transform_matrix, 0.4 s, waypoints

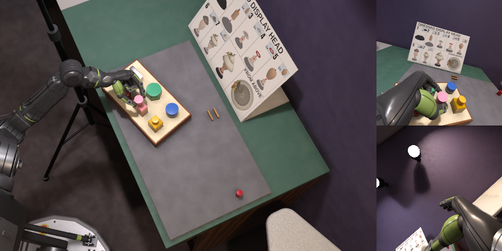R 402 -117 411, 19 98 -3, 95 -18 28, 96, tips 15 -12 123, 21 106 124, 4 106 125, -13 107 122, -28 104 102. L 327 537 128, 64 -43 -64, -57 -82 -1, 15, tips 16 -24 124, 15 -63 125, 7 -45 63, -10 -43 57, -22 -42 52. Base. Camera 511 -65 1486, -1 36 -93, 99 12 3
right matrix: -0.265 0.945 0.192 0.402 0.084 -0.175 0.981 -0.117 0.961 0.276 -0.033 0.411; gripper: 0.096; thumb: 0.015 -0.012 0.123; index: 0.021 0.106 0.124; middle: 0.004 0.106 0.125; ring: -0.013 0.107 0.122; little: -0.028 0.104 0.102
left matrix: 0.518 -0.570 0.637 0.327 -0.372 -0.821 -0.432 0.537 0.770 -0.013 -0.638 0.128; gripper: 0.015; thumb: 0.016 -0.024 0.124; index: 0.015 -0.063 0.125; middle: 0.007 -0.045 0.063; ring: -0.010 -0.043 0.057; little: -0.022 -0.042 0.052
base: 0.000 0.000 0.000

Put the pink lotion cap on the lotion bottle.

right matrix: -0.265 0.945 0.192 0.402 0.083 -0.175 0.981 -0.117 0.961 0.276 -0.032 0.411
left matrix: 0.521 -0.570 0.635 0.327 -0.377 -0.821 -0.428 0.538 0.766 -0.017 -0.643 0.118; gripper: 0.000; thumb: 0.016 -0.031 0.123; index: 0.016 -0.056 0.123; middle: 0.007 -0.045 0.064; little: -0.021 -0.041 0.051
